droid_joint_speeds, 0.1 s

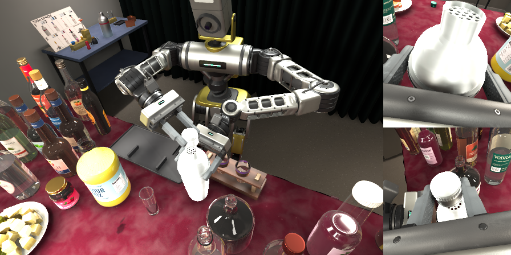R joints 93 11 -59 61 -82 61 -22, 595 85 279, 32 83 -47, 93 -36 0, 38. L joints 96 42 -94 108 -150 50 74, 601 85 160, 89 -31 -34, -33 -94 0, 94. Torso joints 405. Base. Camera 965 272 694, -66 -31 -68, -35 93 -9

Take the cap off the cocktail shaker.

[0.00, 0.00, 0.01, -0.01, 0.00, 0.00, -0.01, 0.74, 0.00, -0.01, 0.00, -0.01, 0.00, 0.00, 0.00, 0.24, -0.001, 0.000, 0.000, 0.00]
